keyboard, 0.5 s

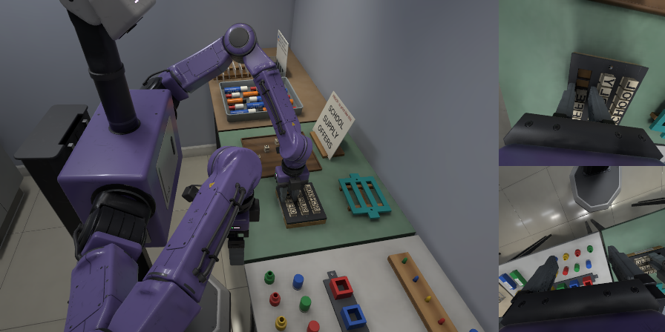R -22 583 389, 0 100 0, -3 0 100, 94. L 135 774 678, 0 100 0, 99 0 16, 27. Base. Camera 819, 1 69 73, 100 -1 0

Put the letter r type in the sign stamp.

L> d9 r21 w53
